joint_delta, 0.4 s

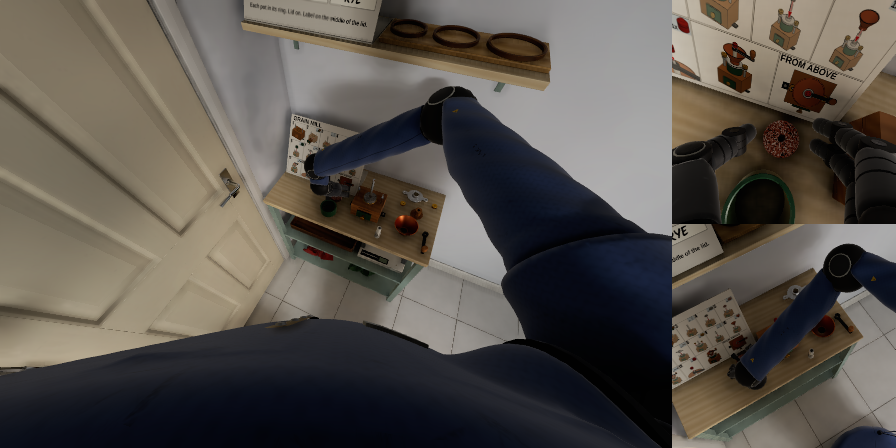R joints 81 -2 -127 79 -58 -39 -93, 835 105 57, 58 -14 -81, -6 -99 13, 72, tips 0 -48 177, 15 47 178, -15 46 178. Torso joints 931. Base. Camera 126 7 931, 51 7 -86, 13 -99 0

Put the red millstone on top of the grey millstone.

R471501501465527489462476t500512500i500488500m500488500 B500500500
